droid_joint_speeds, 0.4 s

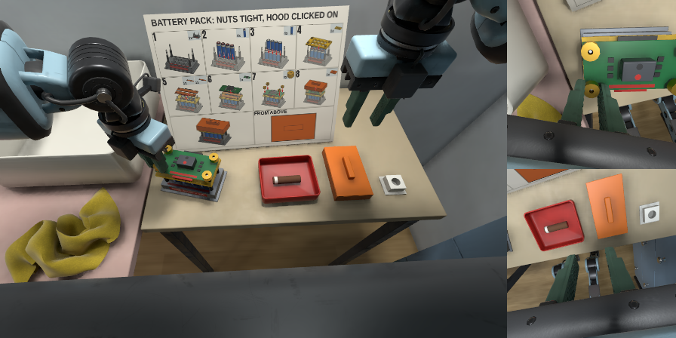R joints 119 45 -76 115 -82 103 70, 447 -193 1021, 1 1 -100, 0 -100 -1, 35. L joints 121 43 -102 113 -91 80 40, 461 181 894, 0 0 -100, -49 -87 0, 18. Torso joints 406. Base. Head -3 58. Camera 183 -4 1297, 53 -3 -84, -5 -100 0

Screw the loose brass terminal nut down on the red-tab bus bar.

[0.00, 0.00, 0.00, 0.00, 0.00, 0.00, 0.00, 0.68, 0.00, 0.01, 0.01, 0.00, 0.01, 0.00, -2.14, 0.89, -0.001, 0.000, 0.000, 0.000, 0.00, 0.00]
